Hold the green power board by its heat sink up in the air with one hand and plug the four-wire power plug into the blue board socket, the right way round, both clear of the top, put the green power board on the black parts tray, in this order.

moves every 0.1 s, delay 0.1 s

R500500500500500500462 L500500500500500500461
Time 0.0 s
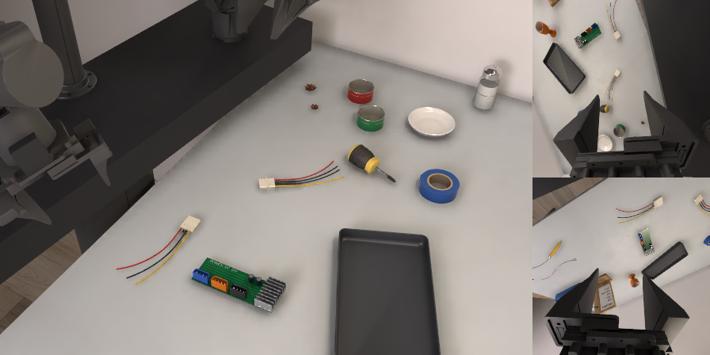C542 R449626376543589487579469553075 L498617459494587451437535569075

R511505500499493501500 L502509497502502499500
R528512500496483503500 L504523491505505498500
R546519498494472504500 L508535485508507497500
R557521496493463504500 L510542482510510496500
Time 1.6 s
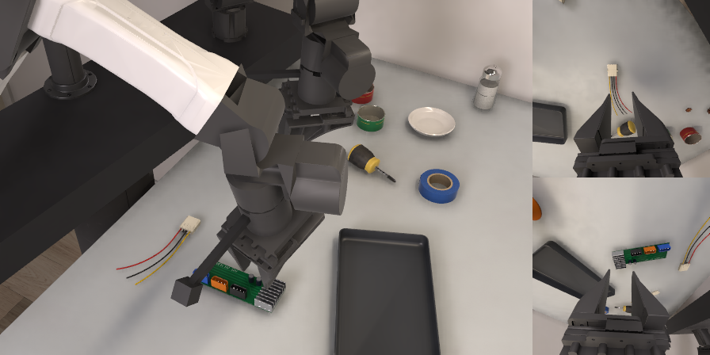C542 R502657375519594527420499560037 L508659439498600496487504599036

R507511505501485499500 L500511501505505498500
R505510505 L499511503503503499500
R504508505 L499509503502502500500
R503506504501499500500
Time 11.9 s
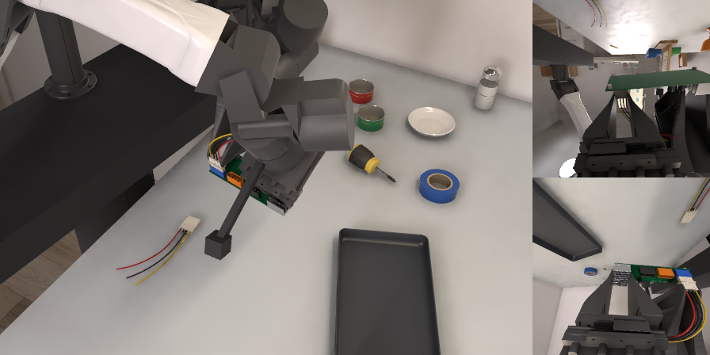C542 R510642396531579553418495557025 L482631405440520422579502439020

L496550526524497507500
R499482502504501499500 L498538520516499503500
R500487501502501499500 L501526513510499501500
R500491500501500499500 L502515507505499500500
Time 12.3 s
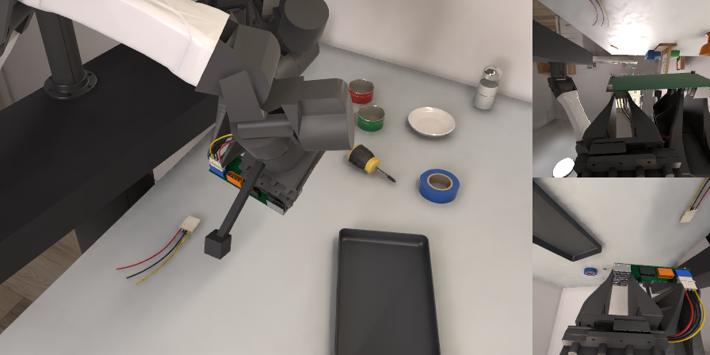C542 R510642396531579553418494556025 L483631405440520422580504440020

R501494499500500499500 L502506502501499499500
R501495499 L502504502500499499500
L502504502
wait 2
L502504501500500499536
L502503502
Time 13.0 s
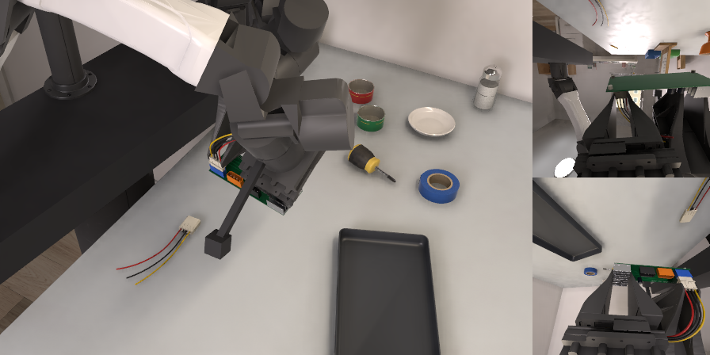C542 R510642396531579553418495556025 L483630405440520422580503440020

L503500503500500500500
L506496507
L512492517
R501495498 L517488526498501499500
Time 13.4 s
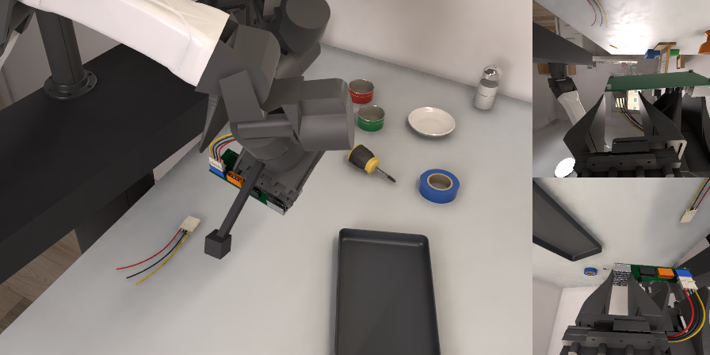C542 R510642396531579553418495556025 L484630405441520422580503440056

R499492496501501499500 L516487527492504491500
R497490494 L512490522485507483500
R496489494501501499500 L503494514479509476500
R496489496501501499500 L496499508476511473500
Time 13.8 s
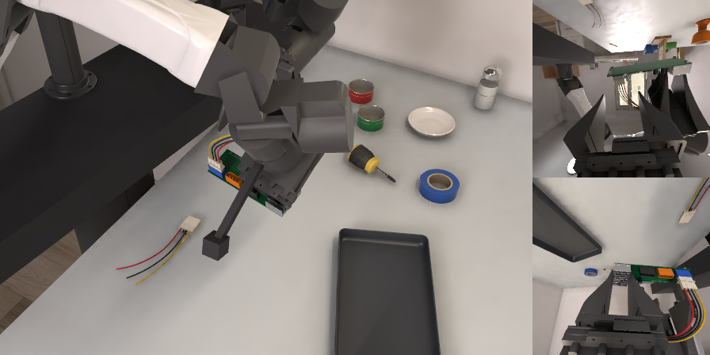C542 R509642395531579553418494557025 L490626413440519422577489438056

R496489498501501499500 L495505505476510472500
R496489499501501499500 L494508503476511473500
R495490499502501500500 L493508502475511473500
R494492498 L494506501475511473500
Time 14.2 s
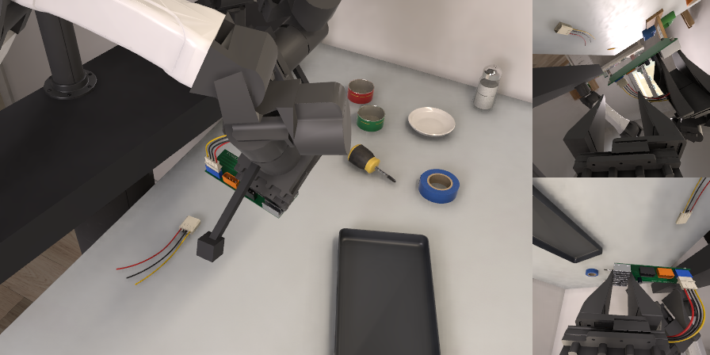C542 R508641394531579553419493558025 L489628415437518424558446439056

R494492498502501501500 L494507502475510472500
R495492499 L493508502476510472500
R495491500 L492508501476510473500
R496490500502501499500 L491507498476510474500
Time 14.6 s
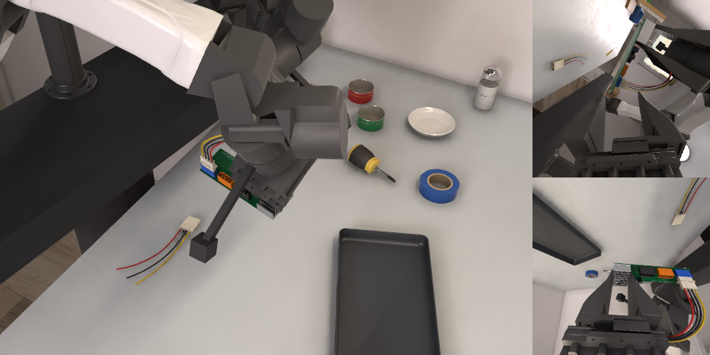C542 R506641393530579553420491559025 L489629415435516426530416455056

R495491500 L487505488480508479500
R495492500502500500500 L482504480486505485500
L483503478492502492500
L488501481496501497500
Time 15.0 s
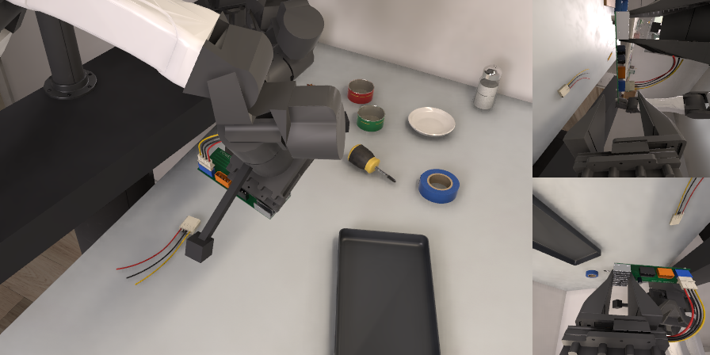C542 R505641392530579553420490559025 L484631411432517428497402480056

L494500487
L497500491
hold
L499500496500499500500
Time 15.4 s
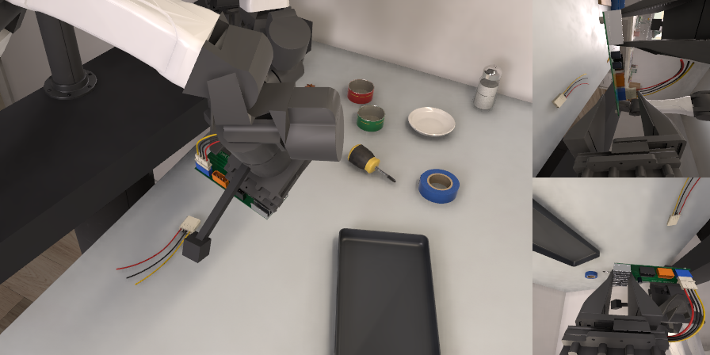C542 R505641392529580553420489559025 L481632407432516428494402483056

hold
hold
L496502496500498501489
L491503495499496502500
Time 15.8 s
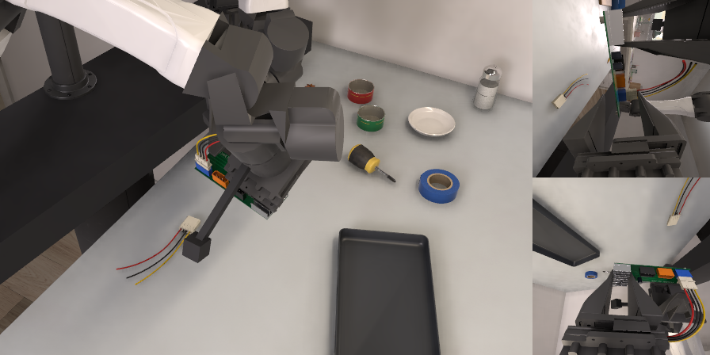C542 R505641392529580553420489559025 L481632406432516428494402483056

L491503495499495502500
L494502498499496502500
R501491502
L495503500
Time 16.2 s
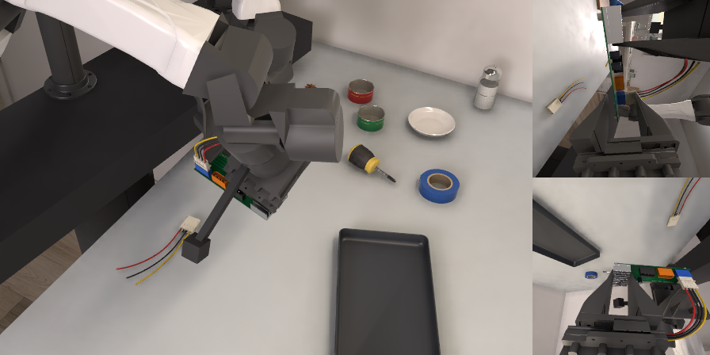C542 R504641392529580553420489559025 L479632404436514424496401485045

hold
L496503500
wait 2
L496501500500500501500
L495499500499499501500
L495498499
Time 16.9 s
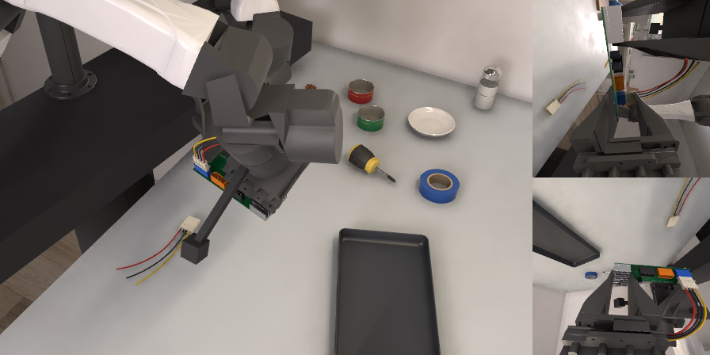C542 R504641392528580553420489559025 L479631404436513424497401485045

L494497499
L494497499498501501500
hold
hold
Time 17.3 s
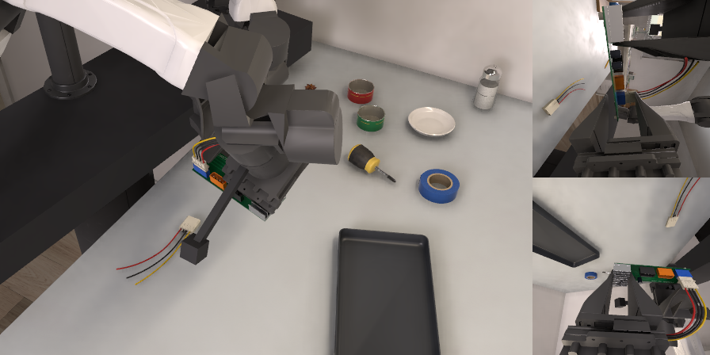C542 R504641392528580553420489559025 L478631404437513423498401485045

L495498500
hold
L495498500
L494494498498502500500
L493491496497502501500
L493489496496502501500
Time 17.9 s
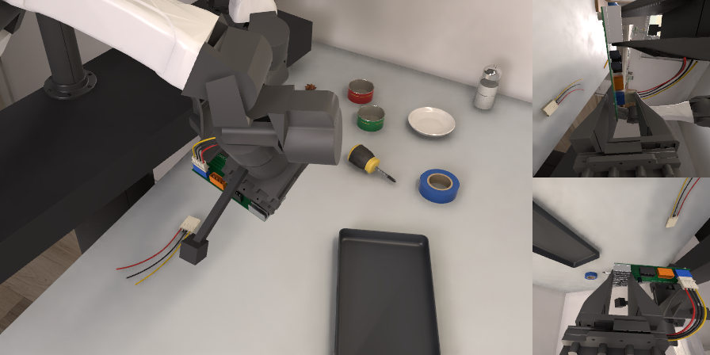C542 R504641392528580553420489559025 L478631404437512423498401486045

hold
L494489496
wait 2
L500492500497501500500
L504495504498500500500
L503498505498500501500
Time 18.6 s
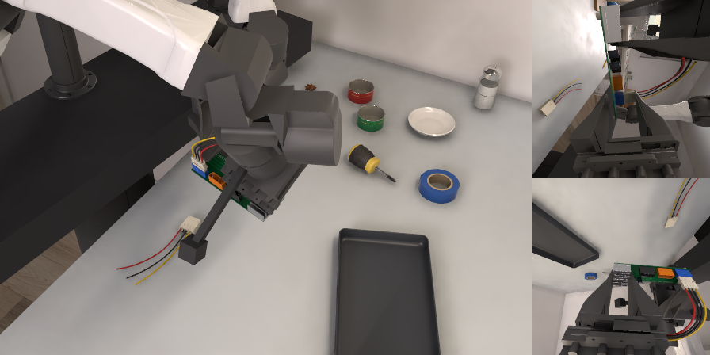C542 R503641392527580553420488559025 L478630404437511423499401486045

L499502506498501502500
L498502504498501502500
L499504503499501502500
L499504503
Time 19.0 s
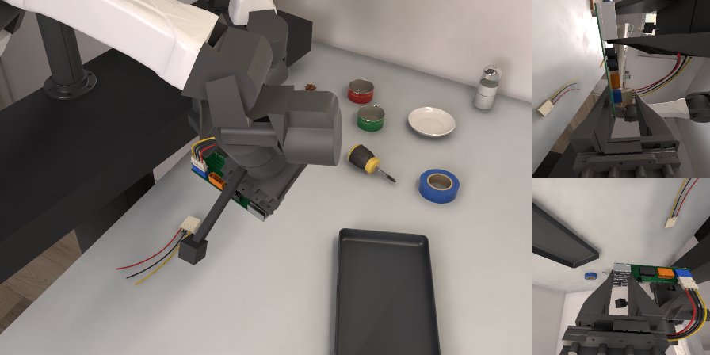C542 R503641392527580553420488559025 L478630405437508423500401489045

hold
hold
hold
L498503499500500501500
L496502496
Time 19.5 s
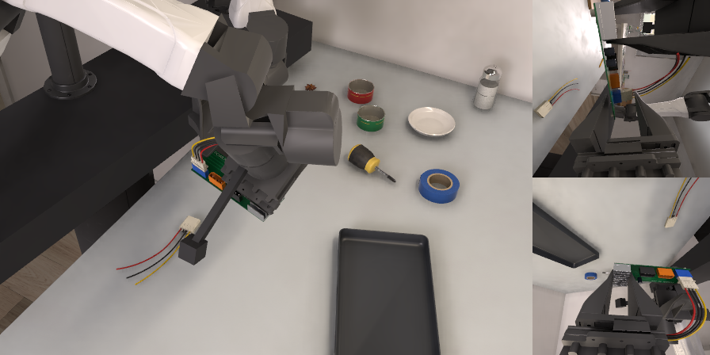C542 R503641392527580553420488559025 L478629405437507423501400490045

L497502495
L496500495499500501500
hold
hold
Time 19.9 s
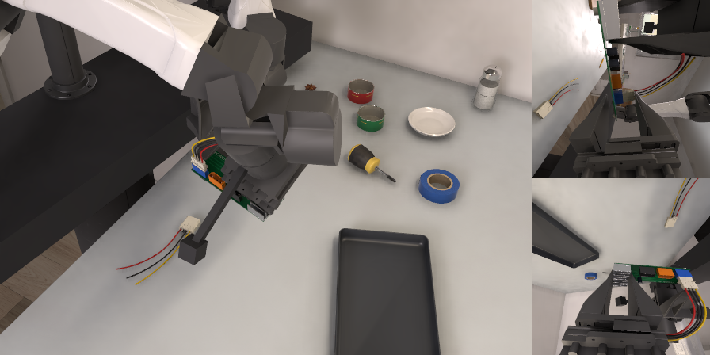C542 R503641392527580553420488559025 L477630404437507423501400490045

hold
L500499497499500499460
L500499497498500499460
L499499497500500501460
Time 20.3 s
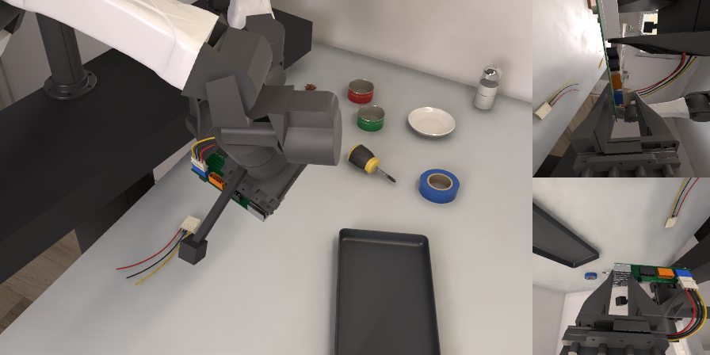C542 R504641392528580553420489559025 L477629404437505423501400493036

L499501498504499504467
L499501498503499503500
L499501498501500501500
hold
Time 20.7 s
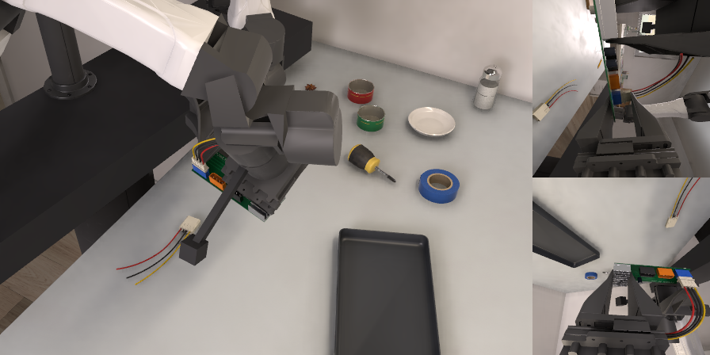C542 R504641392528580553420489559025 L477629404437505423502400492032

L499500498501500500500
hold
L499501498
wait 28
L499501498500500500500
L499501498499500498500
L499500498498500496500
L499500498501500500500
L499500499503500504500
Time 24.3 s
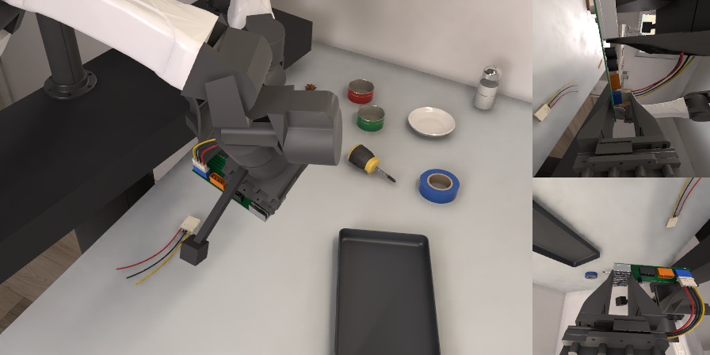C542 R504641392528580553420489559025 L477629404437505422501400492030

L499500499501500501500
L499499499498500497500
L499499499498500497500
L499499499500500500500
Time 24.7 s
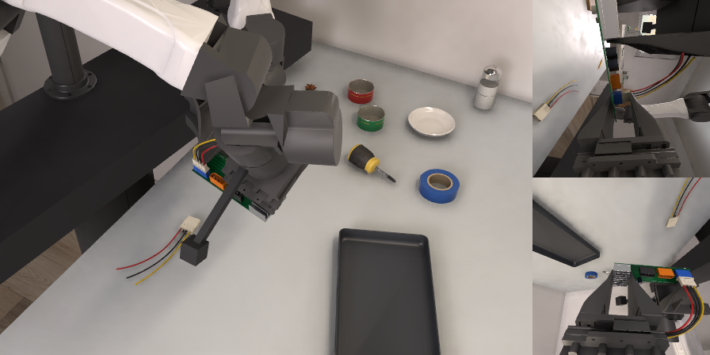C542 R504641392528580554420489559025 L477630404437505422501400492029

L499499499501500501500
hold
hold
hold
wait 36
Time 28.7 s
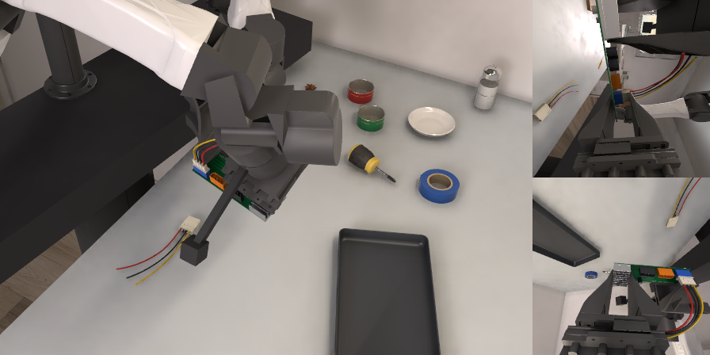C542 R504640392528580554420489559025 L477630404437506422501400492028

hold
hold
hold
hold
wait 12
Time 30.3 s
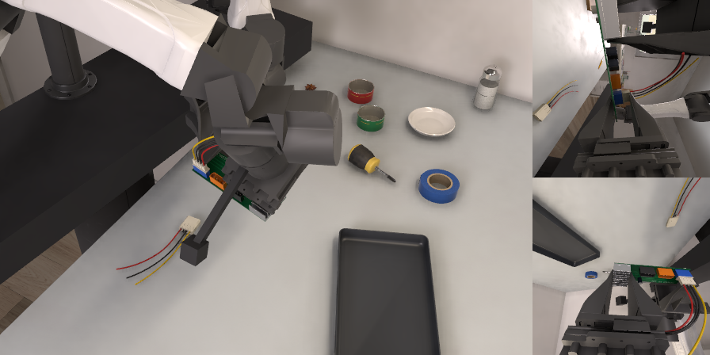C542 R504640392528580554420489559025 L477630404437506422501400492028

hold
hold
hold
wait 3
L499499499501500501518
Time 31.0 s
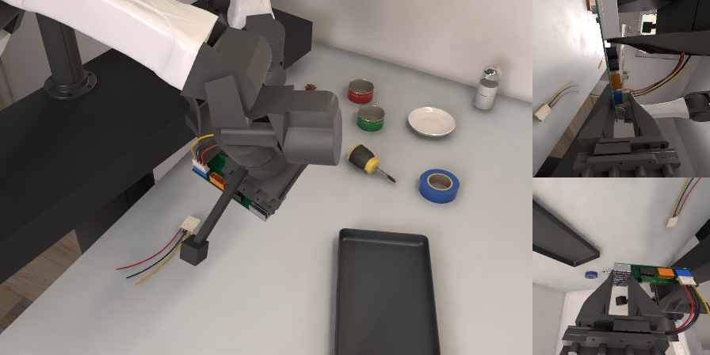C542 R504640392528580554420489559025 L477630404437506422501400492028

hold
R503493503501500498500 L502495502499500501500
L506492507498500500500
L511490517497500499500
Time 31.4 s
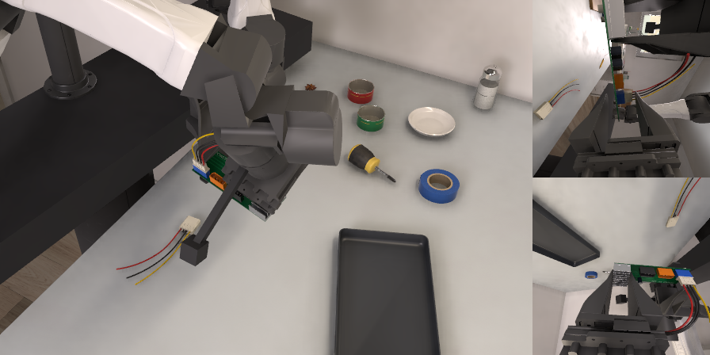C542 R504641392528580554420489559025 L478630404437506422502400490046

R505494502501501498500 L518489526497500499500
R517502492498506501500 L519490528497500499500
R532512481495512505500 L516492525498500499500
R548519475493517506500 L510496520499500499500
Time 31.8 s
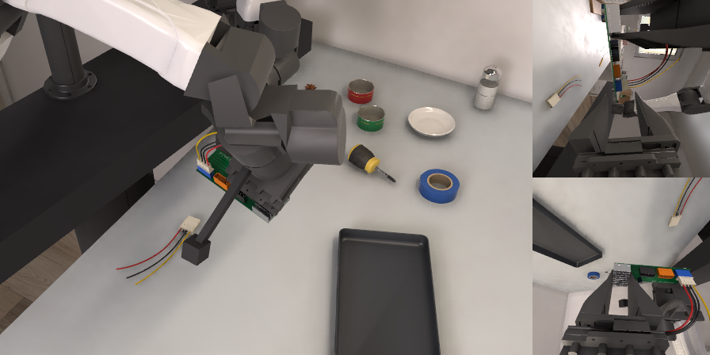C542 R507641390530581551423489562025 L484628412438506422502400492046

R553524474492522507500 L506498515500500500500
R551526474492526506500 L504499513501499500500
R549528477491530505500 L503497513
R545530481492534503500 L503496514500499500500
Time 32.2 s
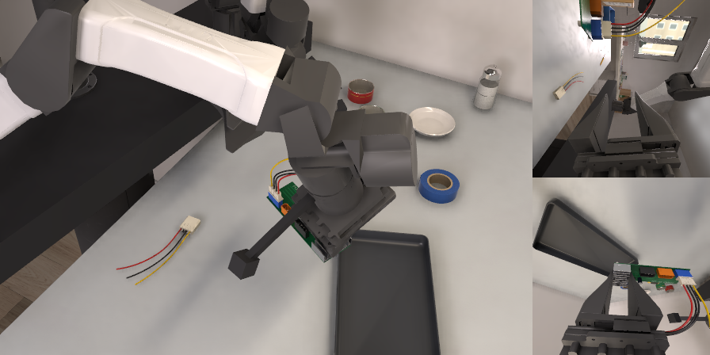C542 R526649379537587532444493583025 L487628418439506421502400490046

R540531485492536500500 L504497514500499500500
R529532488494536498500 L504498514501499500500
R520530491495532495500 L503498512
R511533495497522496500 L501498509500500500500
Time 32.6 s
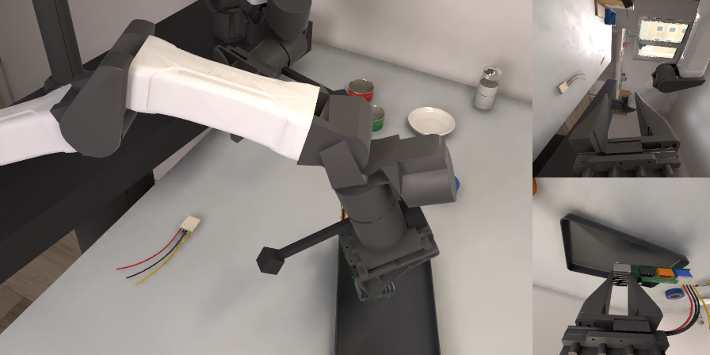C542 R539660373545589504487502599025 L488627422440507420503401489046

R500542499499511500500
R496533501
R499521501
R498516501 L500497502
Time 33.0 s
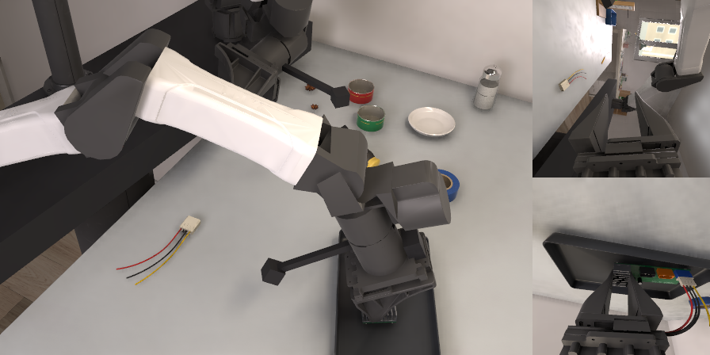C542 R541670372548588497501503600025 L489628423441507420503401489046

hold
R492516500
R491516499498501504500
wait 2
R495508499499501502510
R499501500500500501509
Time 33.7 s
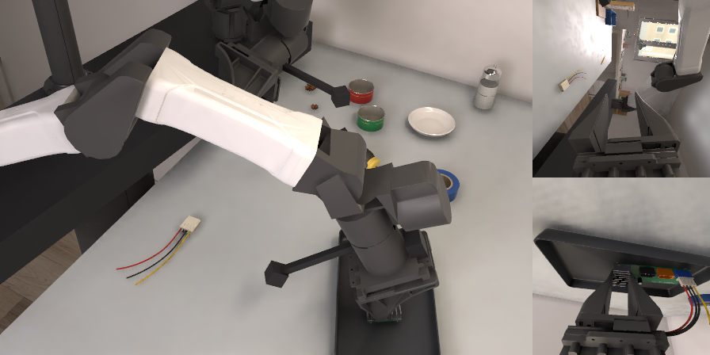C542 R542670372549587498500502600025 L489628423441507420503401489046

R499500501500500500500
R498497501
R495484498
R490467493
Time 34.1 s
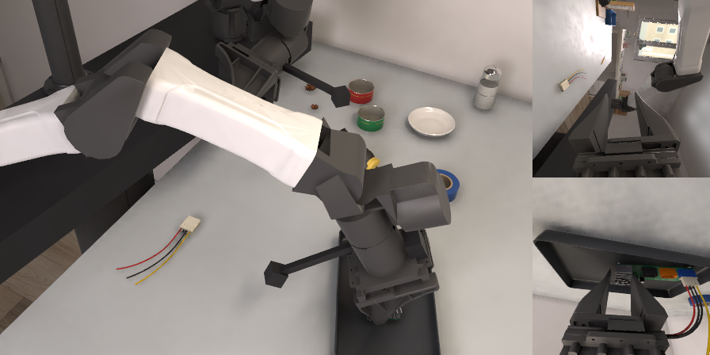C542 R542670372549587498500502600034 L489628423441507420503401489046

R486456488
R485454482
R483458475
R481465471
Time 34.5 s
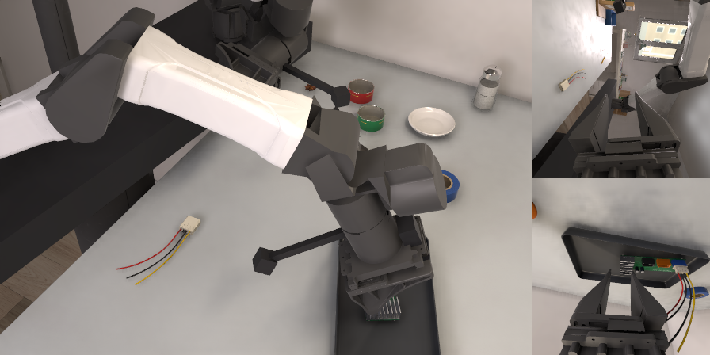C542 R537660369549587498500502600034 L489628423441507420503401489046

R481473472
R483479478500499500500
R489486488
hold
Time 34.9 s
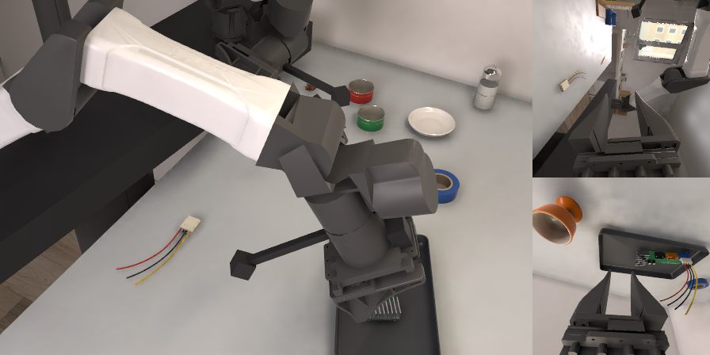C542 R531651359549587497501502600034 L489628423441507420503401489046

R497492498
hold
hold
hold
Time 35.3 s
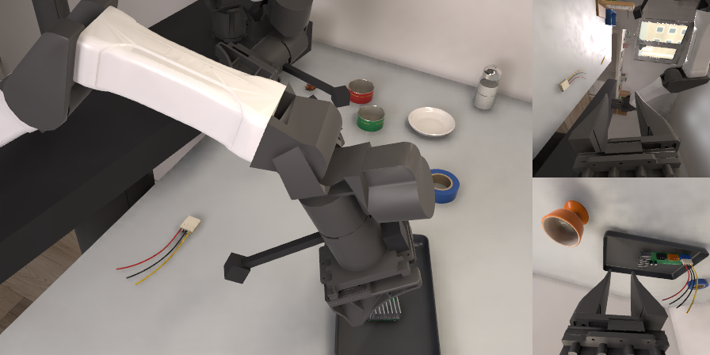C542 R530651357549587497501503600034 L489628423441507420503401489046

hold
hold
hold
hold
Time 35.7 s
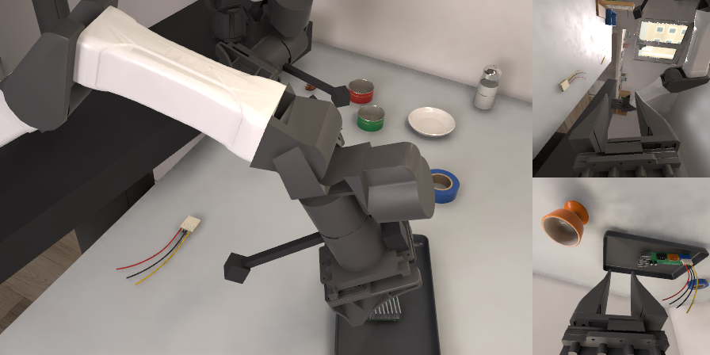C542 R530651358549587497501503600034 L489628423441507420503401489046

hold
hold
hold
hold
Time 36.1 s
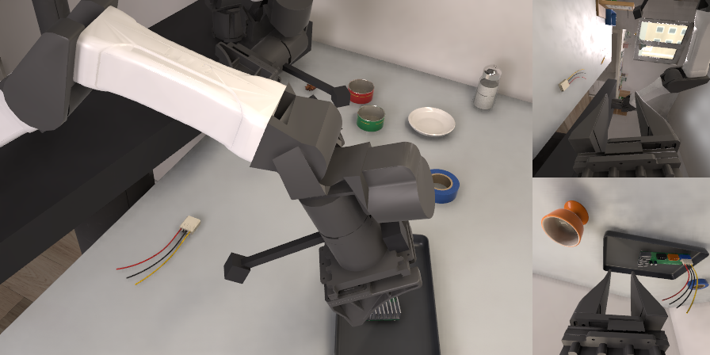C542 R530651358549587497501503600034 L489628423441507420503401489046

done
